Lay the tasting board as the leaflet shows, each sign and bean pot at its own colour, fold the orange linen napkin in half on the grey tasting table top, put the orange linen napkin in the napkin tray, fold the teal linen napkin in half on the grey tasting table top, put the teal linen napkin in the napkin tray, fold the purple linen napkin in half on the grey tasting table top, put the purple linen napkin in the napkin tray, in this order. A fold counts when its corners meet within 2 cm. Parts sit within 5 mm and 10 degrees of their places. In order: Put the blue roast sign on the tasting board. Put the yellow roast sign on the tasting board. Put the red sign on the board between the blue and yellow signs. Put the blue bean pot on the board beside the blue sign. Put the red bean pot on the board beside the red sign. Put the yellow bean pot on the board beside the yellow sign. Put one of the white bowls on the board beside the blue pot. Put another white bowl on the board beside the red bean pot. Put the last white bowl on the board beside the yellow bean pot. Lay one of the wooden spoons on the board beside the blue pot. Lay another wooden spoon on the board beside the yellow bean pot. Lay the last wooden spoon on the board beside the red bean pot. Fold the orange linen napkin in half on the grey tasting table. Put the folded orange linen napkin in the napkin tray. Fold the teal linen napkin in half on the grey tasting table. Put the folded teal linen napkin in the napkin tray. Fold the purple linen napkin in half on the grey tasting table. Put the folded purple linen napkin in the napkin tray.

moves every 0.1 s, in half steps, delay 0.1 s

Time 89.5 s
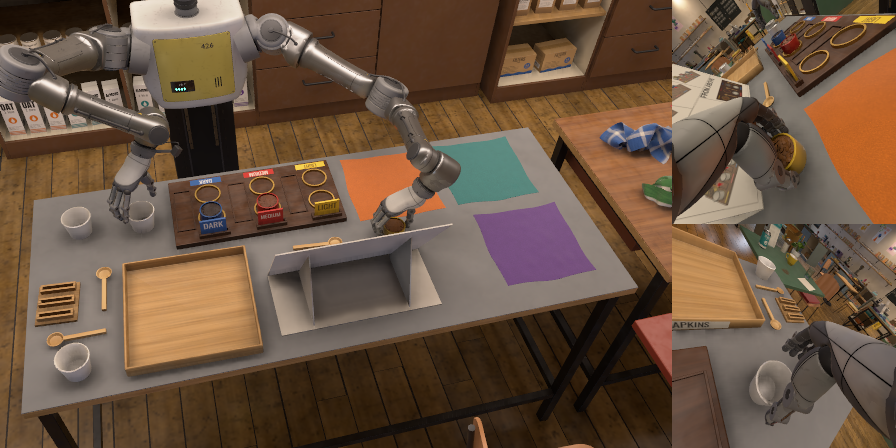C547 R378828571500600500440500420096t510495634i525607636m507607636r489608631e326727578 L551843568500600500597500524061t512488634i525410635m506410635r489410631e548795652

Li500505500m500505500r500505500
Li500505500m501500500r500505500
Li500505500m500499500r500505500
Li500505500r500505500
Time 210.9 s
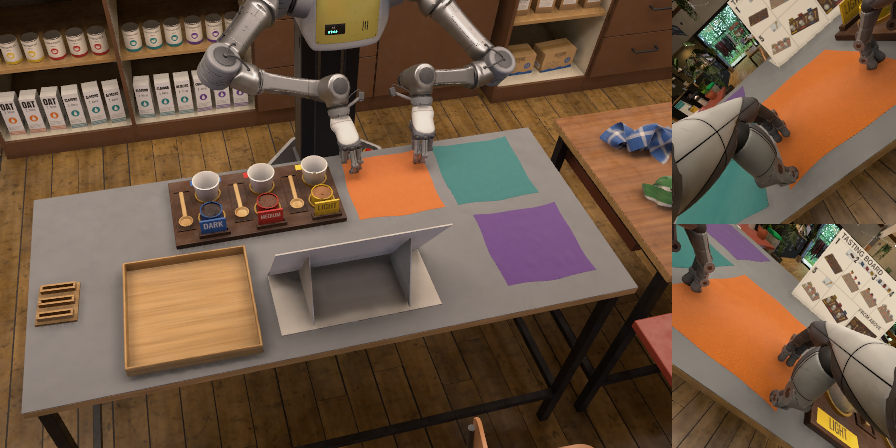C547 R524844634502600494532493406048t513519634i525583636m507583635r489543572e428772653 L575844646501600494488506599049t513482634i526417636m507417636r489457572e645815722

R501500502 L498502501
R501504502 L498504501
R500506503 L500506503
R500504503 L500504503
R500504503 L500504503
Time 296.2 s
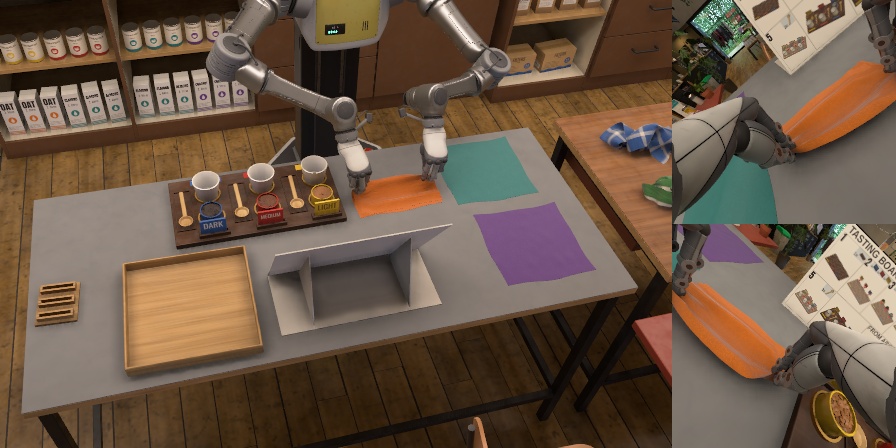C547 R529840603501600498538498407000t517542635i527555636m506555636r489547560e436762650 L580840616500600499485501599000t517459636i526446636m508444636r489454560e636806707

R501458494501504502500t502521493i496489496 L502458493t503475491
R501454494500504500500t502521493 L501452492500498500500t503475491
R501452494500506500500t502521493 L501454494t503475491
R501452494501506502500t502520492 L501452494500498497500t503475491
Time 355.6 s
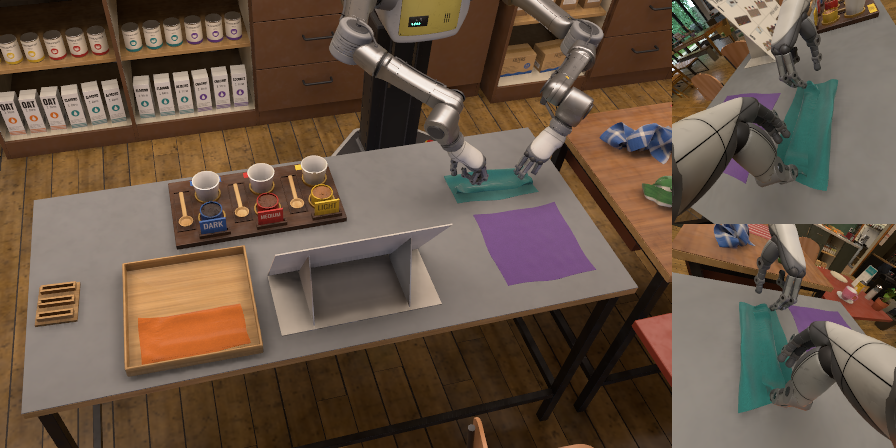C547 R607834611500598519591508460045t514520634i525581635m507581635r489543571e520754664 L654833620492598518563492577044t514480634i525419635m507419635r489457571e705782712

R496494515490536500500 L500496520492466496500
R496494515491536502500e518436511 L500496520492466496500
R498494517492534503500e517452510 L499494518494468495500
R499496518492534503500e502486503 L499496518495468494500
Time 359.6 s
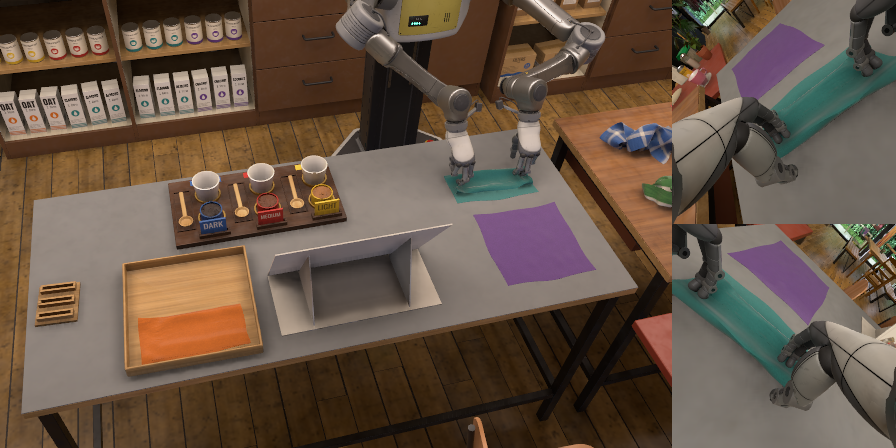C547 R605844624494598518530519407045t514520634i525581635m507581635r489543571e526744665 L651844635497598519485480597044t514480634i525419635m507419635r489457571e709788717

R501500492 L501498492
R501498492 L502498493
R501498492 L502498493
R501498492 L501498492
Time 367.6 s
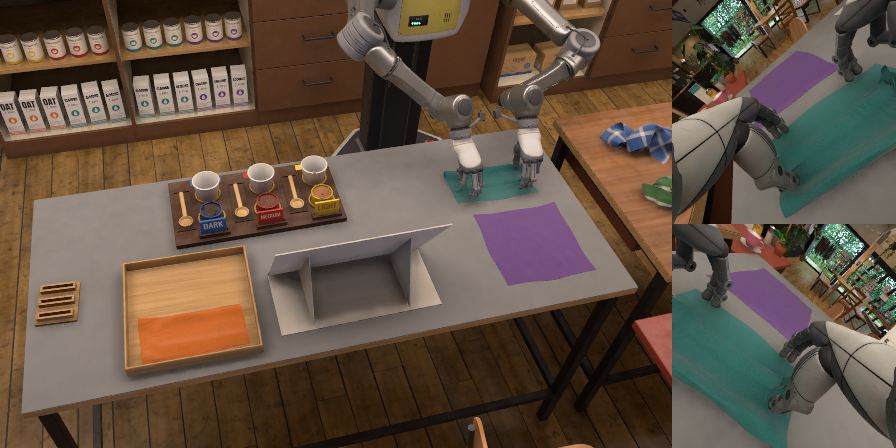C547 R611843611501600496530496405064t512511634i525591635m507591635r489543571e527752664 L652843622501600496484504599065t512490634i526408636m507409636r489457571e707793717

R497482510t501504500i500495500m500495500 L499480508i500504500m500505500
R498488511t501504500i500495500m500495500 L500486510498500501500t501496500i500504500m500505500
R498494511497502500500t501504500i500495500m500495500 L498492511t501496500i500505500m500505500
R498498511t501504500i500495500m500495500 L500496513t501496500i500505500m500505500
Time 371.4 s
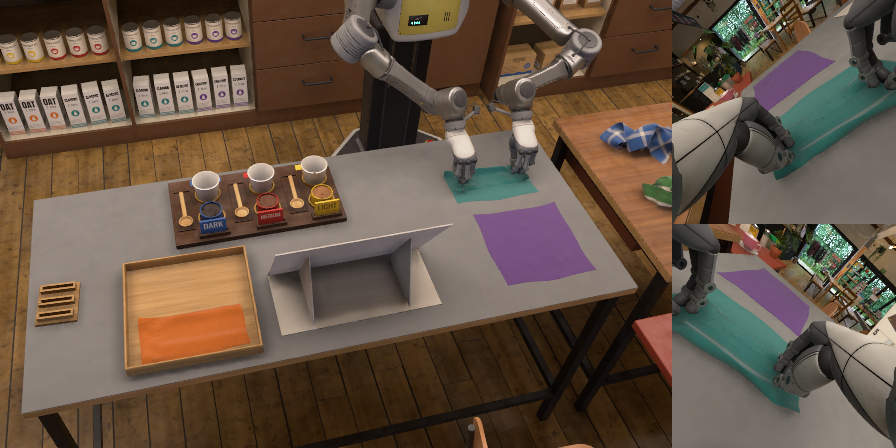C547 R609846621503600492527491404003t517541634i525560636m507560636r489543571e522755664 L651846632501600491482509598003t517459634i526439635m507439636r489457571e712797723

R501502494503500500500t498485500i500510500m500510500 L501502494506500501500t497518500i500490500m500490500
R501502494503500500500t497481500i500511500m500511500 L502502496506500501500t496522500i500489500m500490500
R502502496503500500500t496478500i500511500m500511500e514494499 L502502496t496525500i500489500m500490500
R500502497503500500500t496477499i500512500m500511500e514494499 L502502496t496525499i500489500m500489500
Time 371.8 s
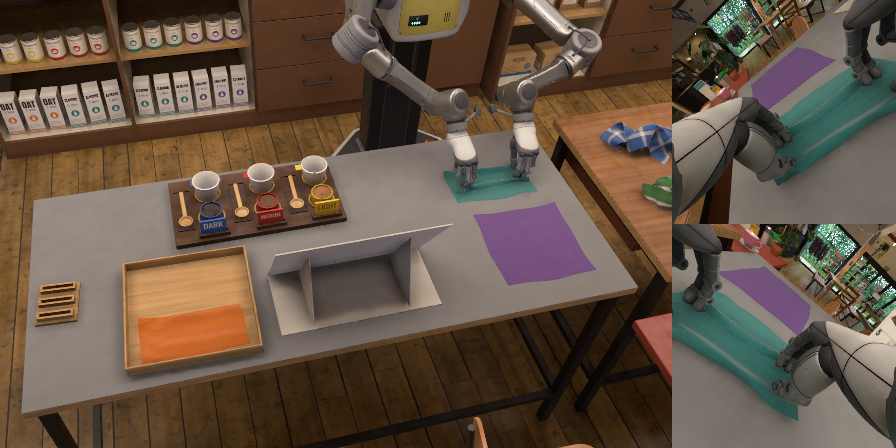C547 R609846620502600494527493404025t515531633i525572635m507572635r489543571e524754664 L651846630501600495482505598026t515470633i526427635m507427635r489457571e711796721

R500502497t496476499i500514500m500510500e509504498 L503502498t496524498i500490500m500489500
R499502496501500502500t496477499i500513500m500511500 L503502498502500499500t497521498i500492500m500491500
R499502496i500506500m500507500 L502502496503500500500i500495500
R499502496i500501500m500503500 L501502494t499501502i500504500m500504500
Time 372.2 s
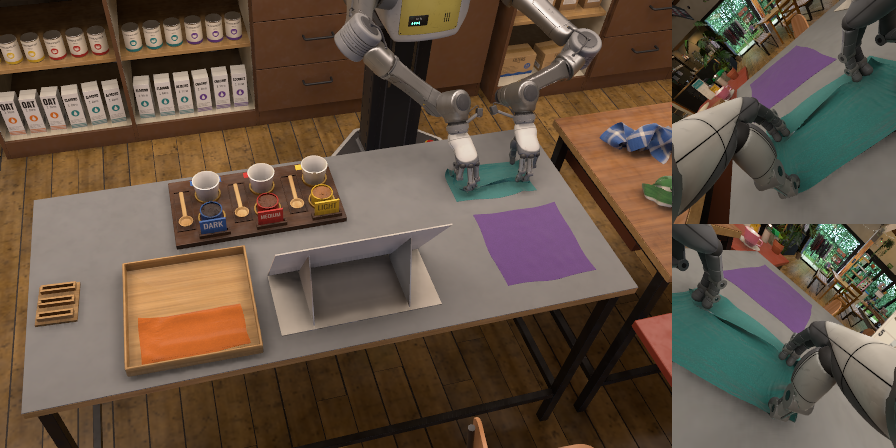C547 R610846618501600495527495404065t511506632i525588635m507586635r489543571e525753664 L652846629501600496482504598064t511495632i526414635m507414635r489457571e710795721

R500502497502500499500t501505502i500498500 L499500496t501485502i499508499m500507499r500500497
R502502496t502512502 L499500496t501478502i499510499m500508499
R502502496500500500500t500506502i500498500m500497500 L501500494t501480501r500500497
R502502493t500510501i500495500m500494499r500501497 L501502492t501484500i500504500m500504500r500500497
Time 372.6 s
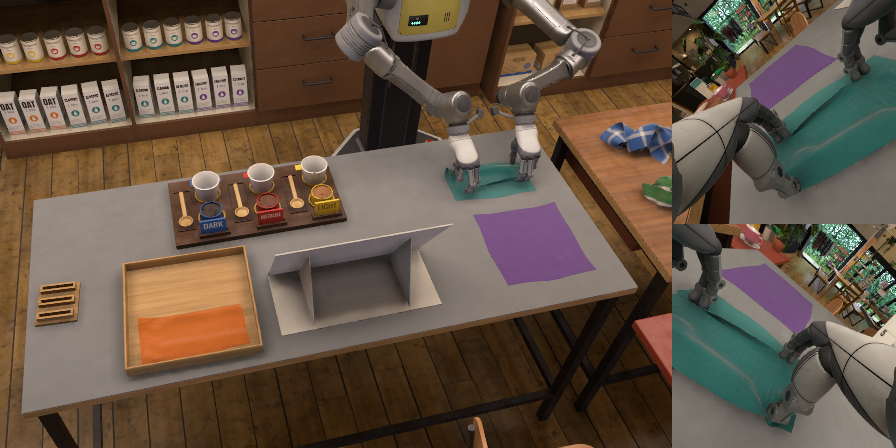C547 R610846617501600497527496404069t511504633i525589635m507589635r489543571e526753664 L652846628500600497482503598057t511494634i525421635m507421634r489457569e709795720

R502502493t500515500i500492499m500491498r500500497 L501502492500500500500t500490499i500503500m500503500r500500497
R502502493t501516500r500500497 L501502492t500493499m500503500r500500497
R502504493500500500500t501515499i500493499m500493499r500500497 L500502493t500495499i500503500m500503500r500499497
R502504493t500509499i500495500m500495500r500500497 L500502493t500496500m500502501
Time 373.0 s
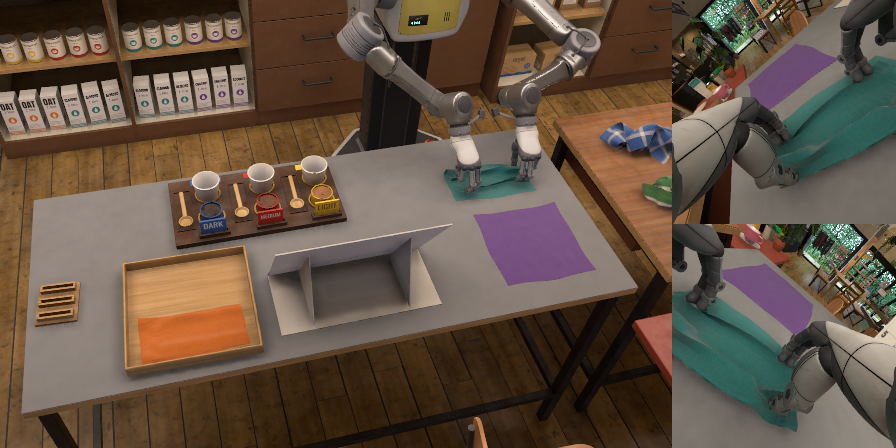C547 R610846616501600497527497404054t512511634i525582635m507581634r489544568e527753664 L652846627500600498482502598044t513485634i525425635m507425634r489456566e708795719

R501502494t500505499i500496500m500496501r500500497 L501500492t500496500r500499500
R501502494t500503500i500497501m500497501r500501497 L501500492r500500502
R501502494t500501500 Li501500501r500500503
Ri500498500m500498500r500501500 Lt501495500r500501503
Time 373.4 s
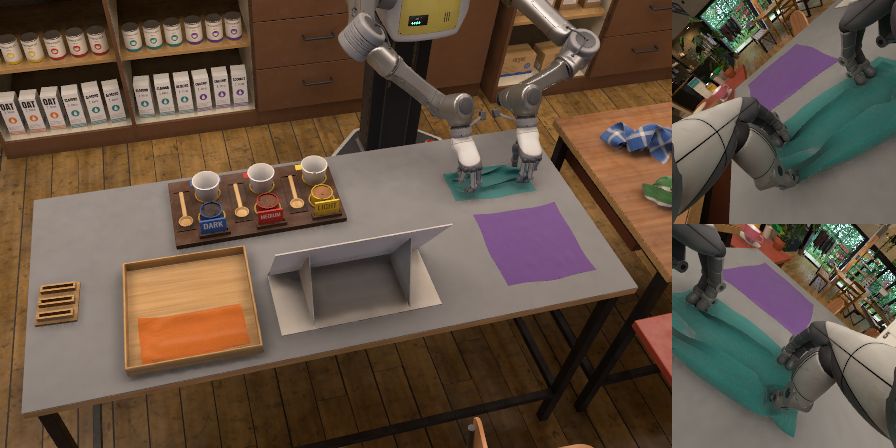C547 R611846615501600498527497404040t513518634i525576635m507574634r489544564e528753663 L652846625500600498482502598043t512487634i525428635m507428635r489455564e708795718

Ri500498500r500500502 Lr500500503
Rm500499501r500500503 Lr500500502
Rt500502500r500499503 L499502498m500501500
Rm500499500r500499503 Lr500501501
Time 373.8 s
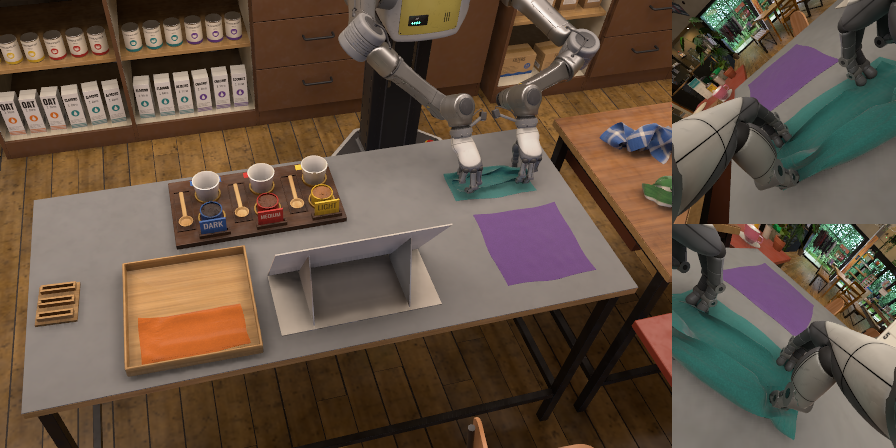C547 R611846615501600498527497404039t513518634i525573635m507573635r489545565e528753663 L652846625500600498482502598043t512487634i526427636m507428635r489456568e708795718

Rm500499500 Lm500500501
R498502501t500501500i500504500m500504500r500500502 L498500501t500497500i500496500m500495501r500500501
R498502504t499497500i501511500m500512500r500500503 L500500503t500499500i500489500m500487501r500500502
Rt499494500i500515500m500517500r500500503 L500500503t500501500i500484500m500483500r500500502
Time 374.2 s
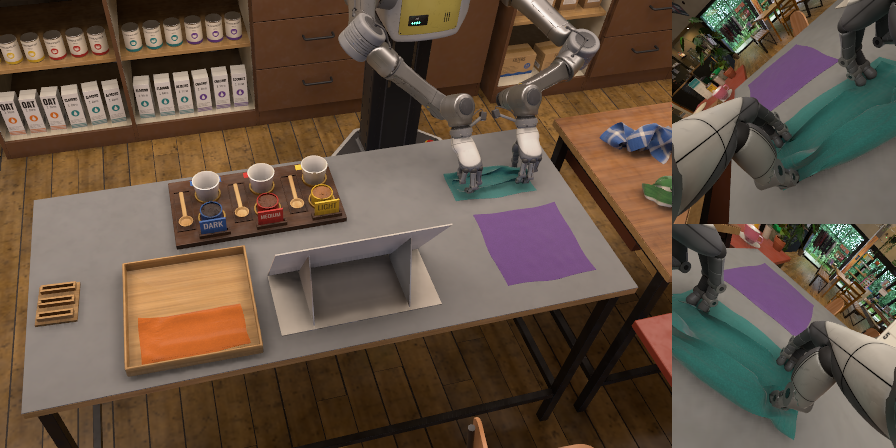C547 R611846615501600497527497404041t513518634i525576635m507575635r489544569e528753663 L652846625500600498482502598045t512487634i526425636m507426635r489456569e708795718

R498502504i500512500 L498500504m500485500
Rt499493500 Lt500502500m500489500
Rt499494500 Lm500494500
Rt499494500 Lm500498500
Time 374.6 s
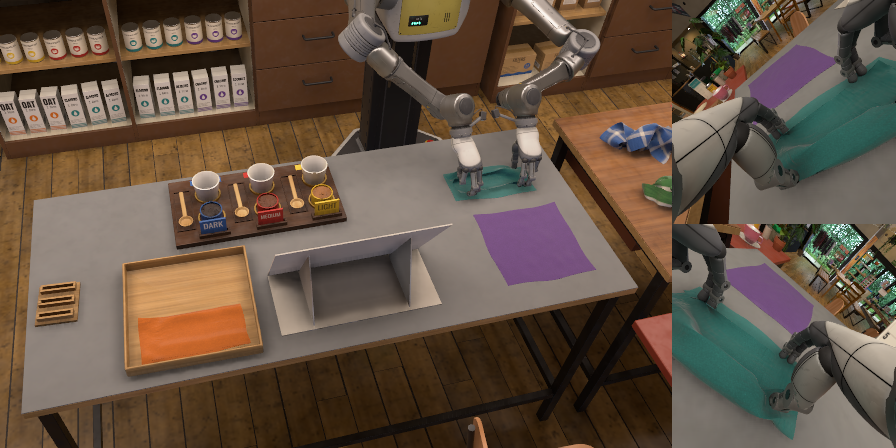C547 R611846615501600497527497404059t513514634i525590635m507589635r489544571e528753663 L652846625500600498482503598061t512487634i526411636m507408635r489457571e708795718

R498502504t499494500 Lm500501500
Lt500503500m500502500
Lm500502500
hold
Rt500497501
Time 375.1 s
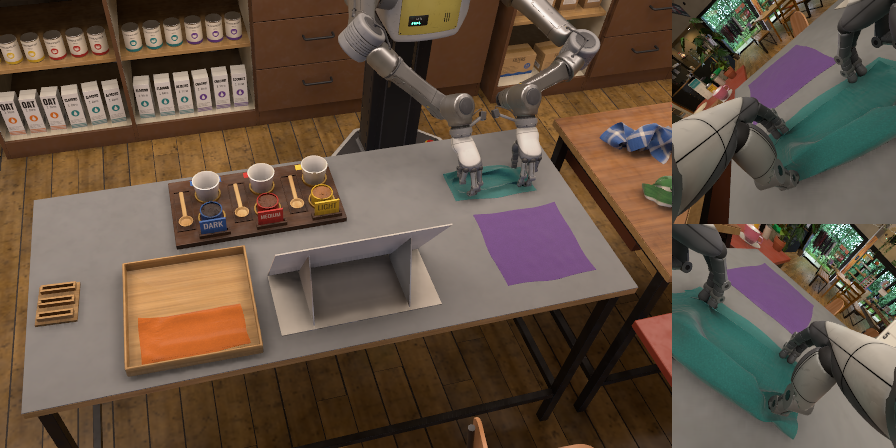C547 R611846615501600497527497404063t512511634i526590635m507590635r489544571e527753663 L652846625500600497482503598061t512487634i526411636m507409635r489457571e708795718

Rt500498501 Lt499503500
hold
L500500503t499505500i500498500m500499500
Lt499509500i500495500m500496500
L498500504t498514500i500492500m500492500
Rt500498500 L498498504497500500500t497517499i500490500m500490500
Lt498515499m500492500
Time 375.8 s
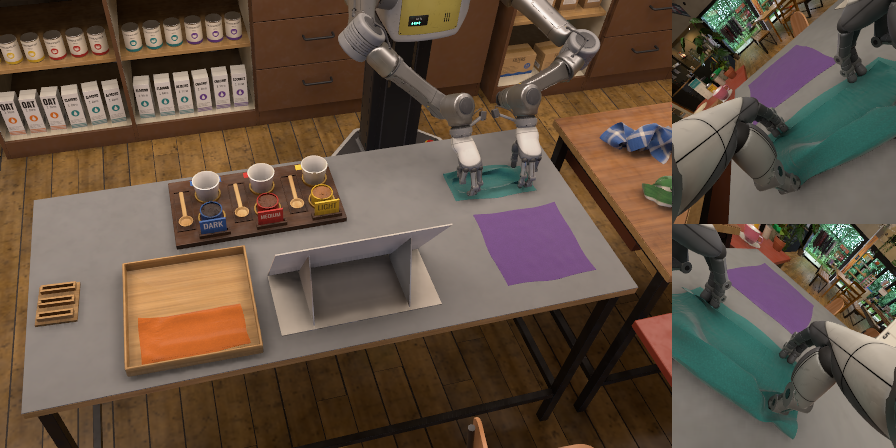C547 R611846615501600497527497404062t512511634i525590635m507590635r489544571e527753663 L652846626500600497482503598076t511496634i526404636m507403635r489457571e708795719

L500498503496498501500t498510498m500497500
Rt500499499 Lt500501500
L500496503497500500500t501494501
Lt501493501
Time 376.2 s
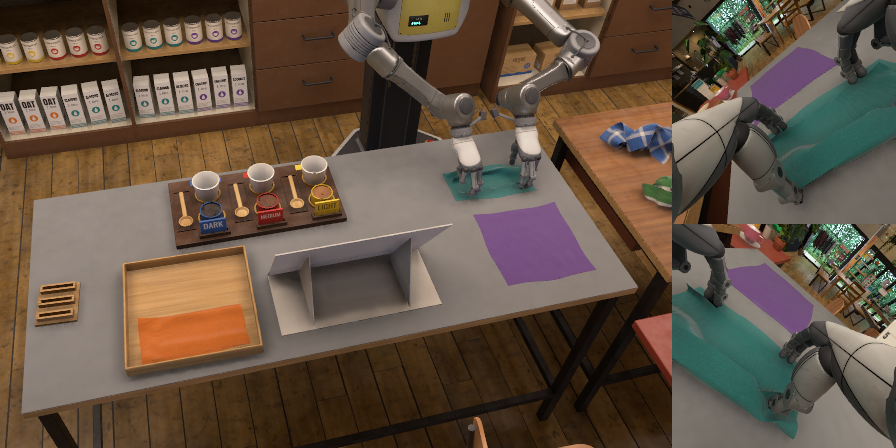C547 R611846615501600497527497404062t512511634i526590635m507590635r489544571e527753663 L652846626500600495481505598092t509507633i526398636m507398635r489457571e708796719

L497498502497500500500
R497500502 Lt500497500
R497496502 L498494501
R498492501 L500490503
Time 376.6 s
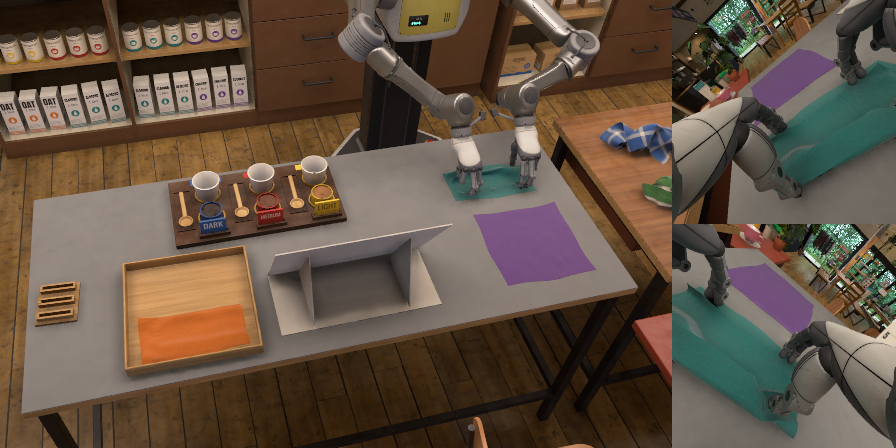C547 R611846615501600497527497404062t512511633i526590635m507590635r489544571e527753663 L651846626500600494481506598086t510501634i526398636m507398635r489457571e708796719

R500484503t500500501 L500482503
R500476503 L500476503e500482493
R500470503t500501500 L498470501
R498466501t500501500e505476504 L498466501
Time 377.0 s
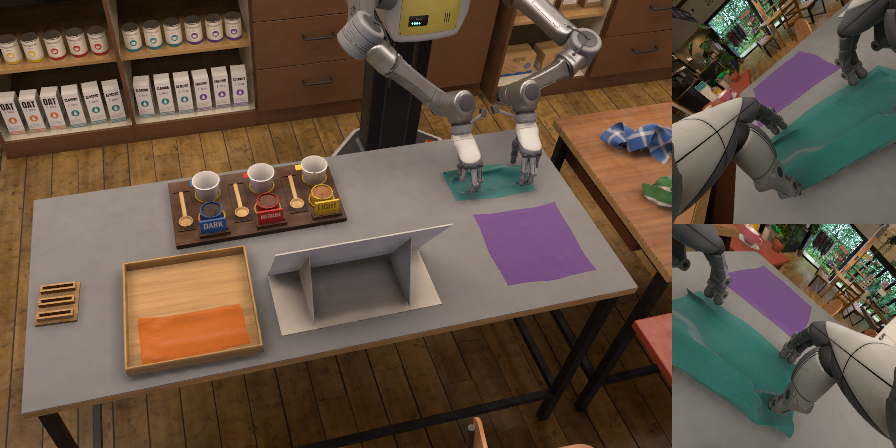C547 R611842615501600497527497404063t512511634i525590635m507590635r489544571e527751664 L652842626501600494481506598085t510500634i526398636m507398635r489457571e709794719

R500466503 L498466501
R500466503 L500466503
R500470503 L500470503
R498478501 L500478503
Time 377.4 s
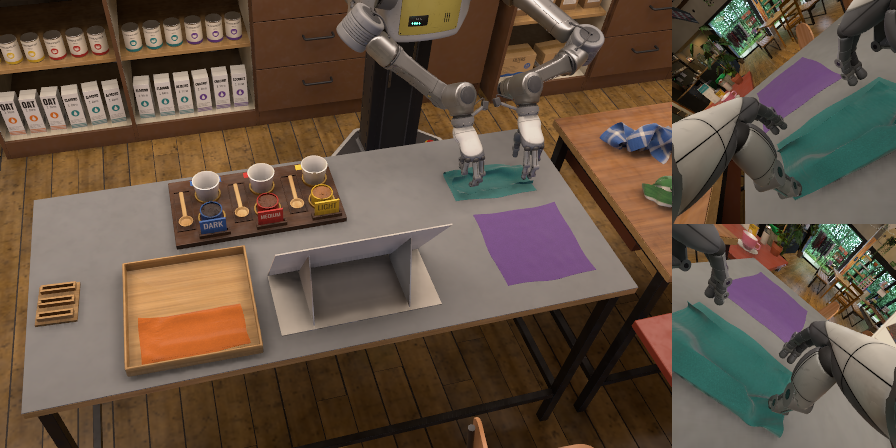C547 R611836615501600497527497404062t512511634i525590635m507590635r489544571e526746665 L651835626500600494481506598085t510500634i526398636m507398635r489457571e710790718

R500486500 L500488500
hold
hold
L500498503
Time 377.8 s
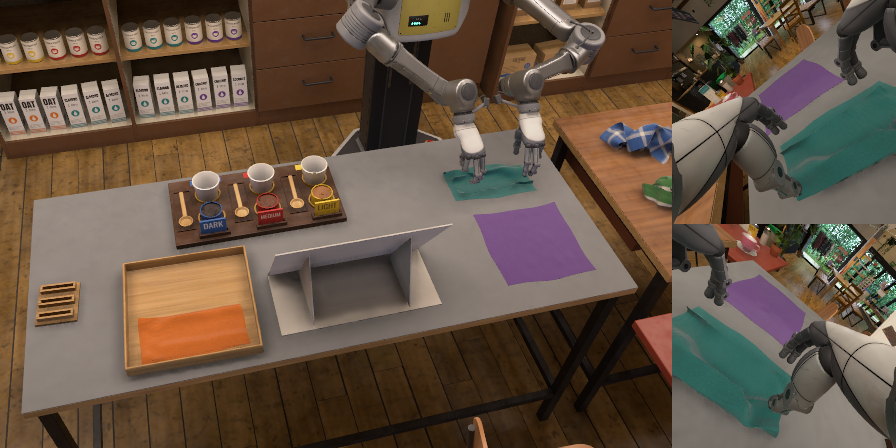C547 R611833615501600497527497404062t512511634i525590635m507590635r489544571e526744665 L652833626500600494481506598085t510500634i526398636m507398635r489457571e710789718

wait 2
R498502504503500500500t500503500i500496500m500497500 L500502503503500500500t501496500i500503500m500503500
R496506505506500501500t501504500m500496500 L501506504506500501500t501493500i500506500m500507500
R495510506507500502500i500498500m500498500 L502510503510502500500t502490500i500509500m500510500
R493512508510500503500t501514499i500494500m500494499r500500498 L504512505513502500500t502490500i500510500m500510500
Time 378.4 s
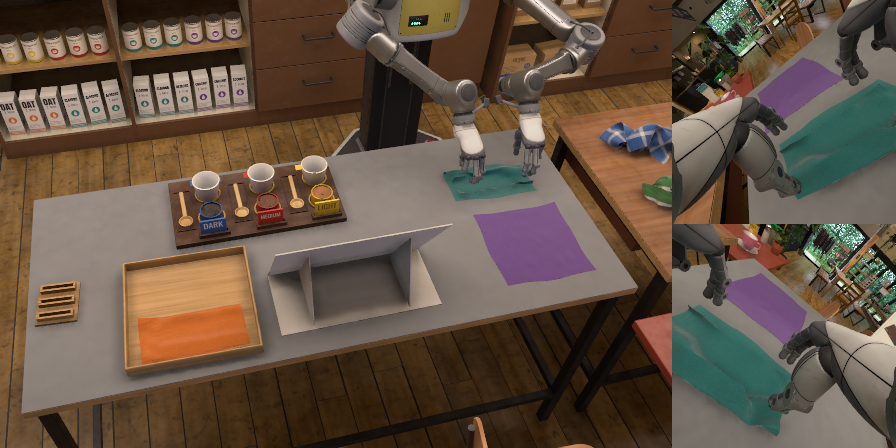C547 R611834615501600499527499404057t513514634i525587635m507587635r489544571e526744665 L652834626500600496481504598078t511496634i526402636m507402635r489457571e710789718

R493512508512498503500t500501500i500499500m500499500r500499500 L505514506514502502500t501495500i500510500m500505500
R492514506512498503500r500500501 L505514506514500502500t501496500i500504500m500505500
R493514508511498504500 L502514506516500501500m500502500
R493514508510500503500e516502498 L502516506516502501500t501486499i499505499m500507499r500500498
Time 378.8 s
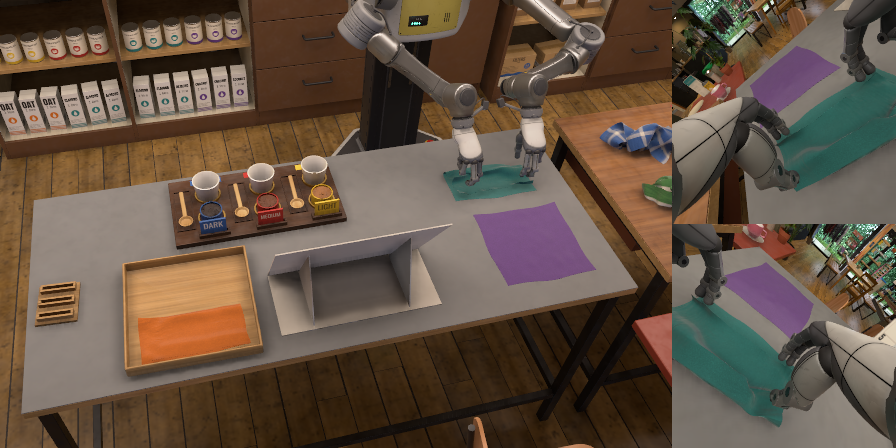C547 R610837617499600506528506404048t513520634i525584635m507584635r489543571e527744665 L653837627499600504483495598060t512488634i526413636m507411635r489457571e709788717

R495512506510500503500e516502498 L502514503511502502500t500499500i500502500m500502500r500500501
R496512505507500502500e513506498 L504512499508500501500t500495500i500504500m500504500r500500501
R498512504504498502500e513506498 L502510496t499505500i500498500m500498500
R498510501e510510497 L501510494
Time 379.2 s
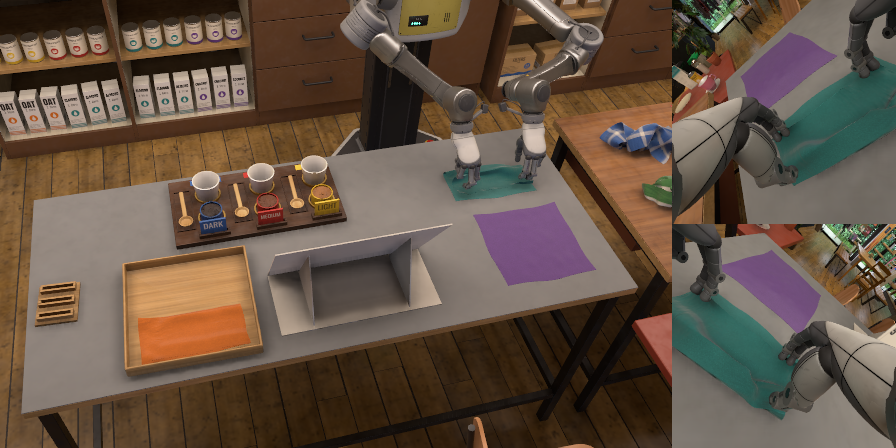C547 R608841618496599514528515405053t513516634i526585635m507585635r489544572e529744665 L653841628498599515483485597049t513481634i526416635m507416635r489457571e707787715

R498508501500500500500 L501508494i500498500m500498500
R498508501 L502506493
R498508501 L502504493
R499508498 L501504494
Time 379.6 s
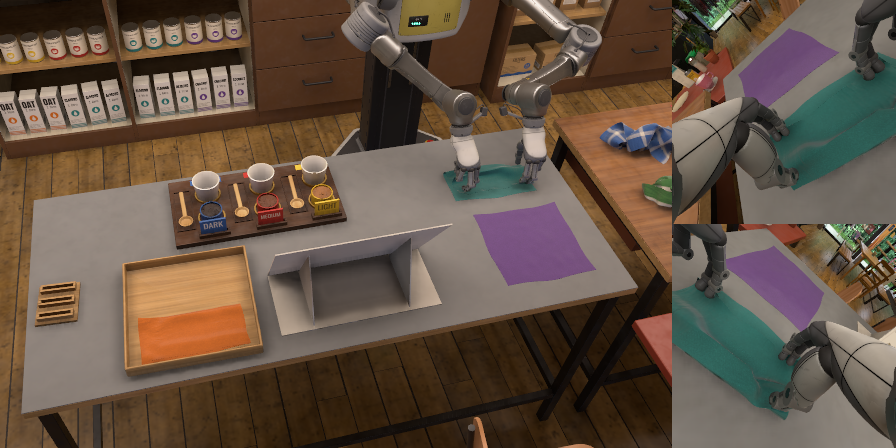C547 R608843618496599515528515405053t513516634i526585635m507585635r489544572e530745665 L654843626498599516483484597054t513484633i525414635m507414635r489457571e706788715

R499506498 L499504496
R499502496 L501504494
R499498496 L501502494
R499498496i500501500 L501502494
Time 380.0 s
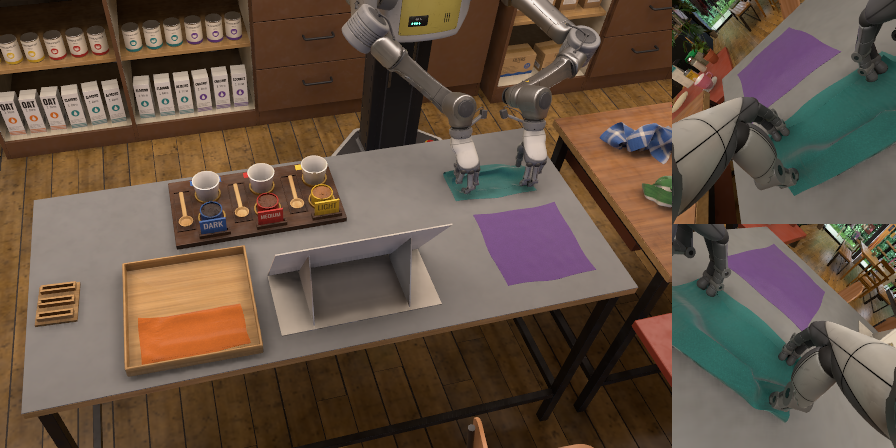C547 R608844617496599515528515405053t513516634i525585635m507585635r489544572e530746664 L654844624498599516483484597054t513484633i525414635m507414635r489457571e705789714

R498498494m500501500 L501500494
R498500494i500501500 L501498494
R498500494i500501500 L501498494
R499498496 L501498494
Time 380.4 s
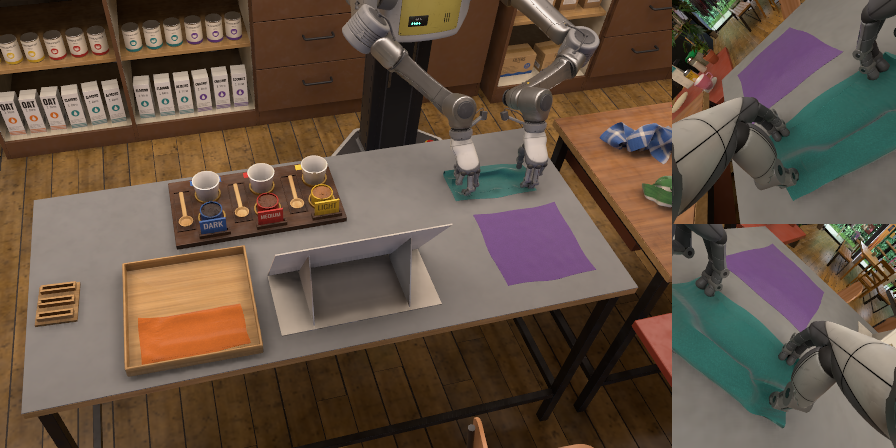C547 R608844615496599515528515405053t513516634i525585635m507586635r489544572e530747664 L654844623498599516483484597053t513484633i525415635m507415635r489457571e704789713

R499498496 L501498494
R499498496 L501500494i500498500
Ri500502501 Le494494495
hold
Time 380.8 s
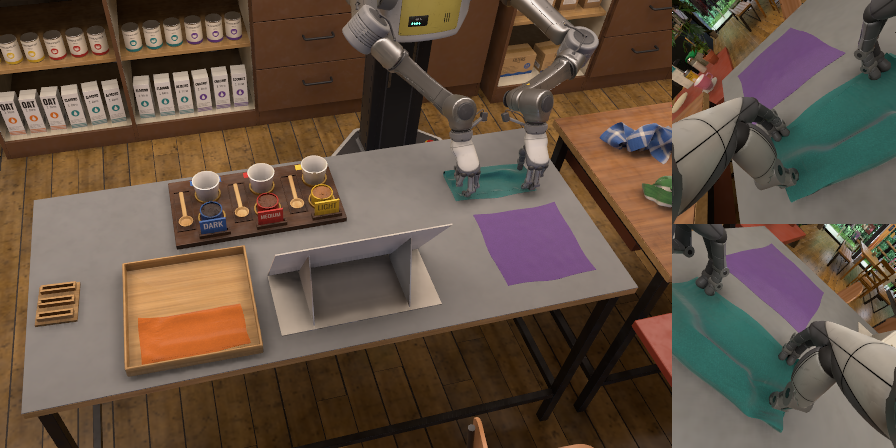C547 R608844614496599515528515405053t513516634i525585635m507586635r489544572e530747664 L655845621498599516483484597053t513484633i525415635m507415635r489457571e703789713

hold
hold
Li501498501
R498498501 L501494502
R498492501i501501499 L500488503
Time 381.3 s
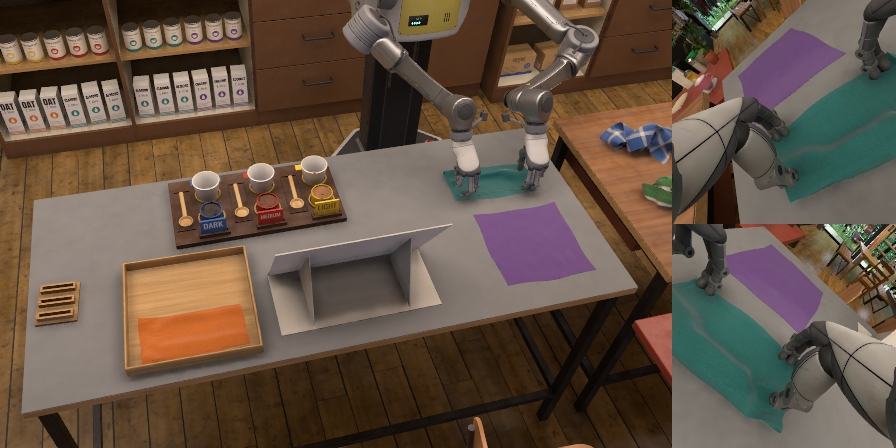C547 R608844614496599514528515405054t513516634i525586636m507586635r489544572e530747664 L655845621498599515483485597053t513484633i525415635m507415635r489457571e703788713

R500484503 L500482503
R499478506 L499478506i499501499
R497474512496500498500i500499500 L498474514494502499500
R491472519492500499500i499499500 L495472524492502499500
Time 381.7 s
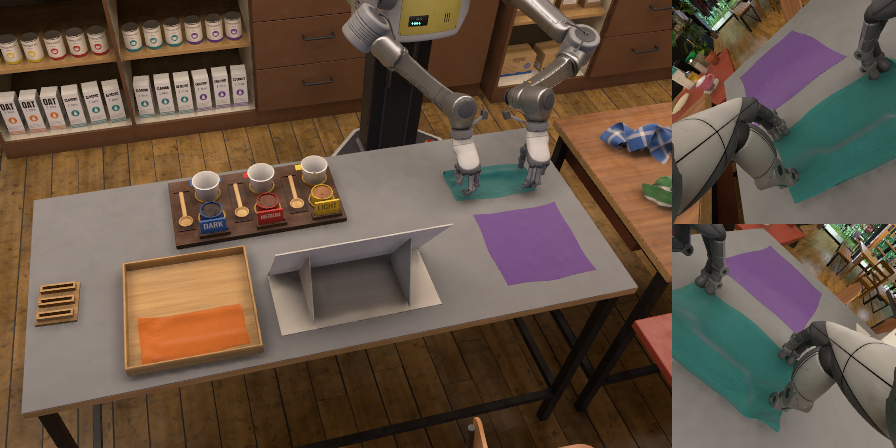C547 R608842614496599515528515405054t513516634i526587635m507586635r489544572e530745665 L655842621498599515483484597054t513484633i526413636m507414635r489457571e704786713

R488474524488500497500 L495474531489500498500
R489474528488500497500 L494474532487502500500
R487476527489500496500e475490506 L492476533487502500500
R489476526489500496500 L492476533486502498500
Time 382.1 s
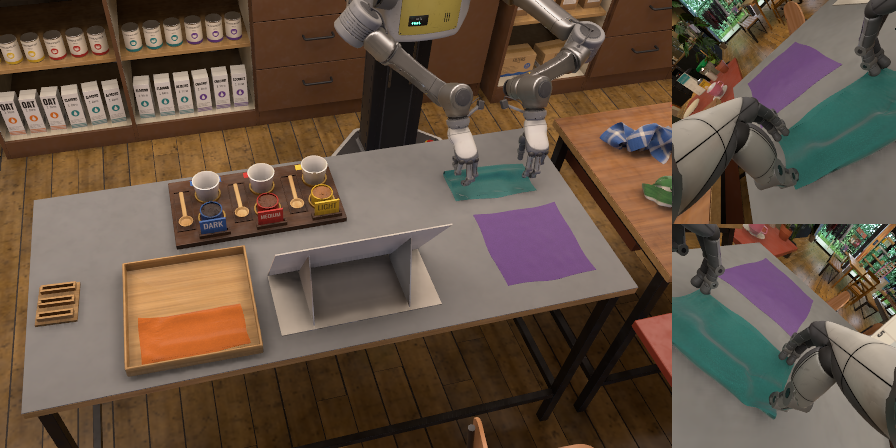C547 R606836618498600507529507404054t513516634i525586635m507586635r489544572e524743666 L654836626499600507484493598054t513484633i525414635m507414635r489457571e709786717

R489480523490500497500 L494480529489502498500
R491484519492500499500 L497484522492500499500
R497492512 L498490514
R498496504499500498500
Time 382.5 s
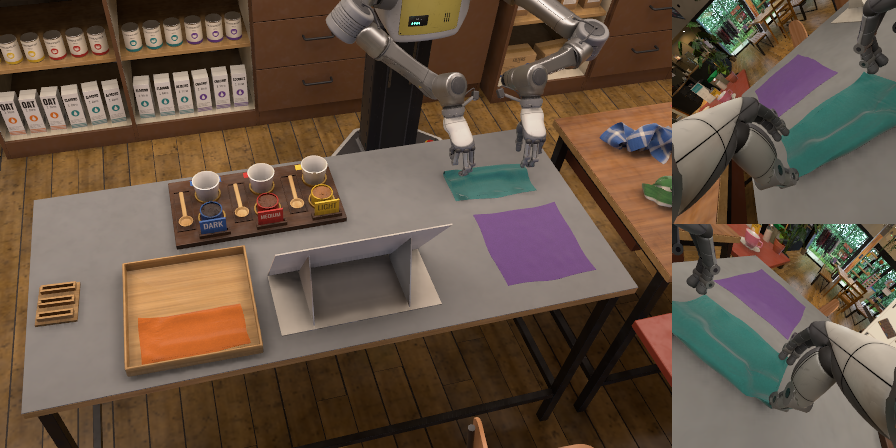C547 R604832622500600499529499404054t513516634i525586635m507586635r489544572e518741667 L653832632500600498485502599054t513484633i525414635m507414635r489457571e713787721

R498498501 L500498503
R498498501500500500500
R500498503
Rt500498500i500491501m500490501
